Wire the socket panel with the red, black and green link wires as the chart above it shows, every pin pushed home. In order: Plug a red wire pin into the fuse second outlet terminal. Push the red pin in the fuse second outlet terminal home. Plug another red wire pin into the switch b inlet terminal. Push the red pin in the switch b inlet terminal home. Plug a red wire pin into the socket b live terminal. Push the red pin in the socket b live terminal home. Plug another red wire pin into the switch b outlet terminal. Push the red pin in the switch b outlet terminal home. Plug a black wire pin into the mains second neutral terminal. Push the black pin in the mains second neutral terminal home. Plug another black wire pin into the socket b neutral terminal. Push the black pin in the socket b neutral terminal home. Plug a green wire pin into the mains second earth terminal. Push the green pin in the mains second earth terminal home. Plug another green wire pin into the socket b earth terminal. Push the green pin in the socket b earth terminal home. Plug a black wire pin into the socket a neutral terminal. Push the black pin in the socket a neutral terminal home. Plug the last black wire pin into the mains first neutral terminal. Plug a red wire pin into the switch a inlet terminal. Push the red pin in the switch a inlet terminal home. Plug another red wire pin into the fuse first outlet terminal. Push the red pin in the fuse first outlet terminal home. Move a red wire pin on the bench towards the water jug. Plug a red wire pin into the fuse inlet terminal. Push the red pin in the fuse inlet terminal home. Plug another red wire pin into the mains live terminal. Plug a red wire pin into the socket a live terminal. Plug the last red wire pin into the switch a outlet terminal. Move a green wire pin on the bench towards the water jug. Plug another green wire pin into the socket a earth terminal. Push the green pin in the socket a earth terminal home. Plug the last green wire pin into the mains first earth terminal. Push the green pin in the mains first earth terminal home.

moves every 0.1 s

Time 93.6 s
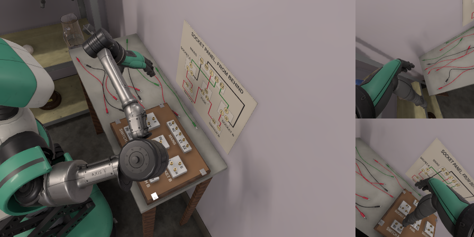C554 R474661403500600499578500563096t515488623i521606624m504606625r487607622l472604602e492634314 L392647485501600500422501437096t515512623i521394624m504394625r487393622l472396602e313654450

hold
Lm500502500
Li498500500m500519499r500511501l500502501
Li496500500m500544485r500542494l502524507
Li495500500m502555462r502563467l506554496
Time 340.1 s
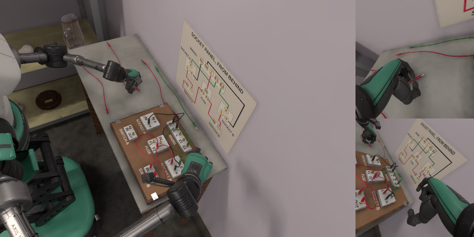C554 R528684329513596525531472591037t515511612i515582613m506544574r490541566l478539559e444663258 L470721444508600498463501407005t518467606i518438607m506457574r490460566l479461560e384697461

R503498484504493502500
R501499492
R500500498500499501500
hold
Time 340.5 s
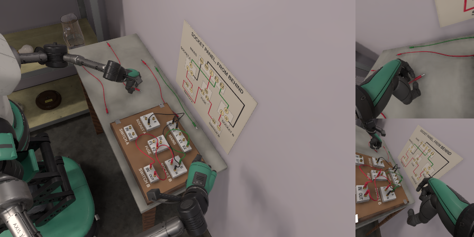C554 R528684324509595529526469592037t515511612i515582613m506544574r490541566l478539559e445663259 L470721444508600498463501407005t518467606i518438607m506457574r490460566l479461560e384697461

hold
hold
hold
L500502502
L501505504
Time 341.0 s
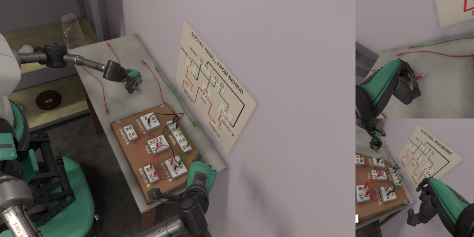C554 R528684325509595529526470592037t515511612i515582613m506544574r490541566l478539559e445662259 L470722444508600498463501407005t518467606i518438607m506457574r490460566l479461560e384697461

R500499500 L502508506500501500500
L502509507
L501509506500501500500
L501507503
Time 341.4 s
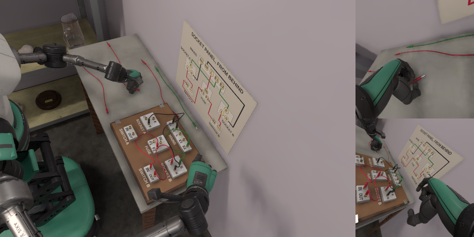C554 R528684325509595529526470592037t515511612i515582613m506544574r490541566l478539559e445662259 L470725446508600498462501407005t518467606i518438607m506457574r490460566l479461560e382698462

L501505502
L501504501
hold
hold
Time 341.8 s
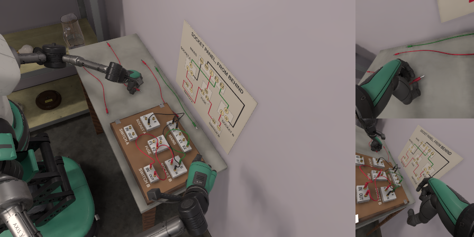C554 R528684324509595529526470592037t515511612i515582613m506544574r490541566l478539559e445662259 L471726447508600498462501408005t518467606i518439607m506457574r490460566l479461560e382699462

Li499500501
Lt500501501
Lt500498501i500502501
L499502500t500496501i500504501
L499501500i500505500
